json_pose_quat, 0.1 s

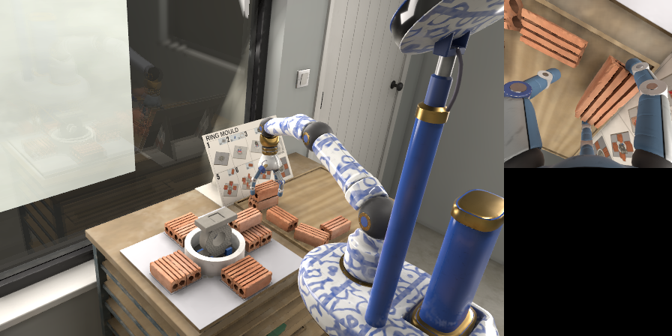R 622 -197 101, -17 2 -98, 98 -9 -17, 116, tips 0 -54 147, 64 31 149, -65 33 149. Base. Camera -384 961 984, 62 -64 -46, -69 -72 7
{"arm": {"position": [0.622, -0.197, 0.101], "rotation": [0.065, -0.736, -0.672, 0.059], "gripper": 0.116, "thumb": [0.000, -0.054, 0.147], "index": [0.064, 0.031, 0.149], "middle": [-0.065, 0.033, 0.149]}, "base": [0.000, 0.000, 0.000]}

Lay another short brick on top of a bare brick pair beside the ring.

{"arm": {"position": [0.622, -0.197, 0.122], "rotation": [0.064, -0.736, -0.672, 0.058], "gripper": 0.102, "index": [0.043, 0.028, 0.152], "middle": [-0.043, 0.030, 0.153]}}
